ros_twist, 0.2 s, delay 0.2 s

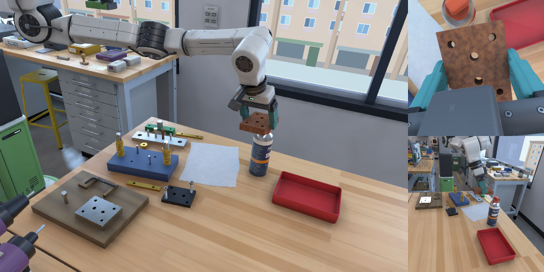R 1050 83 262, 16 34 -93, 97 -20 10, 80. Base. Camera 1182 -702 667, -31 80 -51, 92 39 4

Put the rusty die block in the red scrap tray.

twist: {linear: {x: 0.000, y: 0.000, z: 0.000}, angular: {x: 0.00, y: 0.00, z: 0.00}}
gripper: {position: 0.070}
cmd_vel: {linear: {x: 0.152, y: 0.027}, angular: {z: 0.00}}
